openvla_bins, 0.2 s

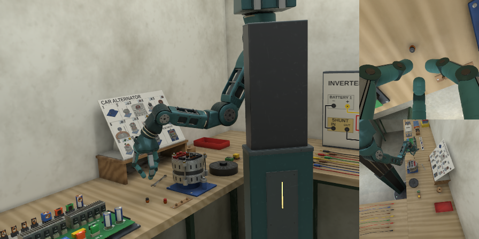R -118 211 1360, 7 98 18, 99 -5 -15, 22, tips 0 -19 152, 16 9 152, -17 10 152. Base. Camera 552, -6 -98 -18

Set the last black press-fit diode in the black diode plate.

121 150 127 128 127 128 37 128 128 128 128 128 128 128 128 128 128 128 128
